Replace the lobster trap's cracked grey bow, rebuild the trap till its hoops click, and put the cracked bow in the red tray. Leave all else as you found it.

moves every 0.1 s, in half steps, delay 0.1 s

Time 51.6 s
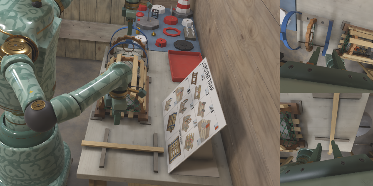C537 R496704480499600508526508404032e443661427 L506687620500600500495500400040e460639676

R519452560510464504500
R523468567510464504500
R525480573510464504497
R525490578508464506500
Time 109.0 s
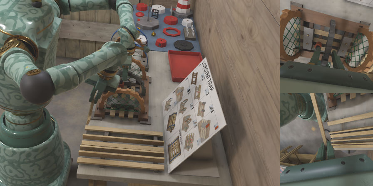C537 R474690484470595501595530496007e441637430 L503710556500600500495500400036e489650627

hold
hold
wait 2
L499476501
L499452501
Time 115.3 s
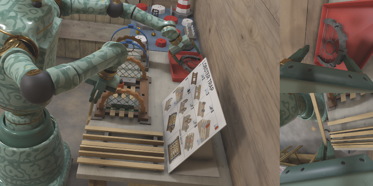C537 R474690484470595501595530496007e441637430 L591724629565576500424565500110e485666642

L470500501500500508500
L470492501500500508500
L479472501500500511500
L484450501500498514500
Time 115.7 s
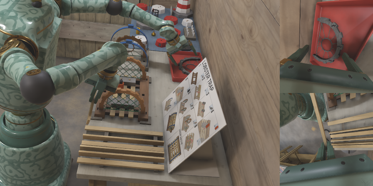C537 R474690484470595501595530496007e441637430 L585725629561580500420561500110e484664647

L482434501498490516500
L472434505500482517500
L463438511498472516500
L457440510498466513500
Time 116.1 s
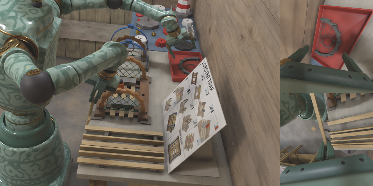C537 R474690484470595501595530496007e441637430 L581713630552586503415552494110e484656647

L455444510498464513500
L455444510497462514500
L455444510495462515500
L455444510494464514500
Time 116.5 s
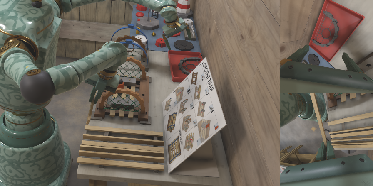C537 R474690484470595501595530496007e441637430 L572702632541590513414543472110e482646649

L450448509496464513500
L447452509494462511460
L442460509493462513460
L436468511491464511460
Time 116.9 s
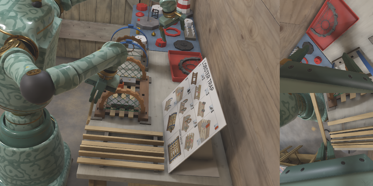C537 R474690484470595501595530496007e441637430 L562691634529594518422534448109e479637651

L429478513491464511460
L422486514491462511468
L416496514490462510500
L412502512489464508500
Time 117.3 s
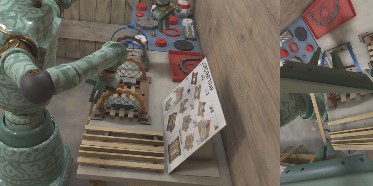C537 R474690484470595502595530496007e441637430 L548686636517597518436525428037e473632657

L411502514489464508500
L411502514489462508500
L409502512489462508500
L411502511487464507500
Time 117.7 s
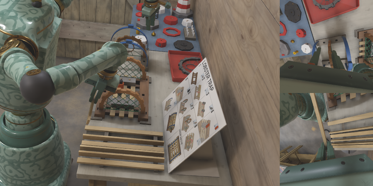C537 R474690484470595502595530496007e441637430 L530687639508599514456516412037e464632669

L414504511486464505500
L418510513486464505500
L435530510487466504500
L457550505490472504500
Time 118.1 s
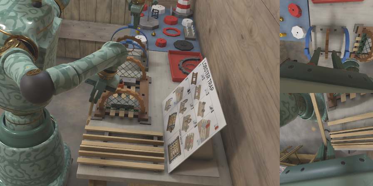C537 R474690484470595502595530496007e441637430 L512688641502600505479506402037e452636680

L479558501494480503500
L492550500496488501500
L497530500
hold
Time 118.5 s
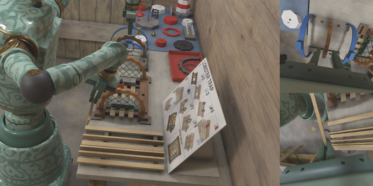C537 R474690484470595501595530496007e441637430 L507698642500600500494500400037e448643685

L499500499
hold
L499502501
L500516500
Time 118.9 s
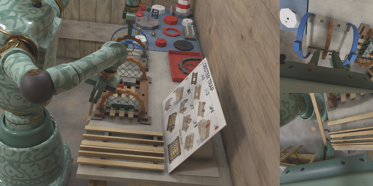C537 R474690484470595501595530496007e441637430 L507700642500600500495500400037e448644685

L500530500
L500536500
L500532500
L499520499
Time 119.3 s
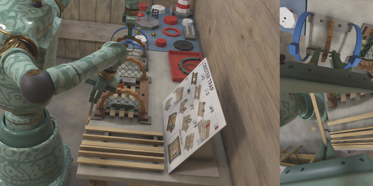C537 R474690484470595501595530496007e441637430 L507705642500600500495500400037e449646685

hold
hold
L500498500500500500464
hold
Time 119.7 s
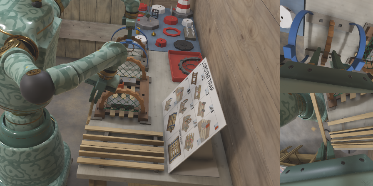C537 R474690484470595501595530496007e441637430 L507708641500600500495500400037e449647685

hold
hold
hold
hold
L499476501
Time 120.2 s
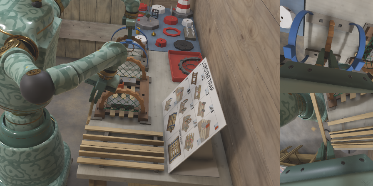C537 R474690484470595501595530496007e441637430 L507708641500600500495500400013e449647685

Re500502500 L499452501e496476499
L499424499
L499404499
L500390500
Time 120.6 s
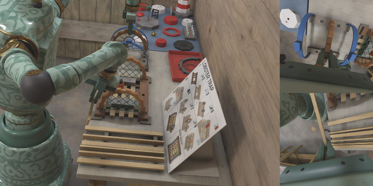C537 R474690484470595501595530496007e442637430 L507696642500600500495500400013e448643685

L500386500
L499386493
L499392482500498500500
L498424446
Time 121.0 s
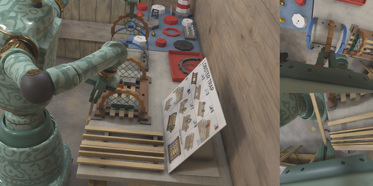C537 R474690484470595501595530496007e441637430 L507673641500600500495500400013e448634682

L495462411
L494488390e546472453
L494496384e548474449
L492500382
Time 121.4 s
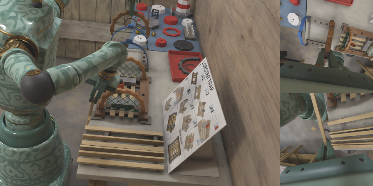C537 R474690484470595501595530496007e442637430 L506665623500600500496500400013e455626674

L494500384
L495500383
L495500383
L492500382499502499500
